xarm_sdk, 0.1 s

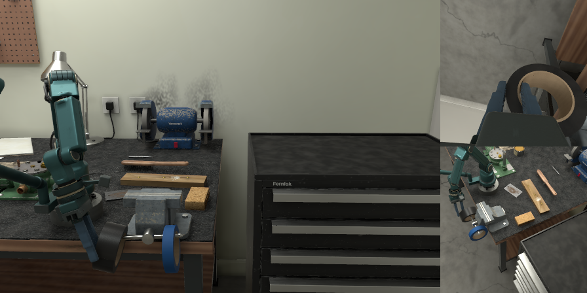R 159 -239 29, 33 -9 -94, -11 98 -14, 22. Camera 521 -980 511, -9 96 -28, 100 10 0
arm.set_servo_cartesian([159.1, -238.6, 29.3, -171.8, 18.1, -171.1])
arm.set_gripper_position(236)

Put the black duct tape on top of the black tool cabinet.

arm.set_servo_cartesian([137.6, -235.5, 68.7, -171.7, 12.1, -169.9])
arm.set_gripper_position(0)
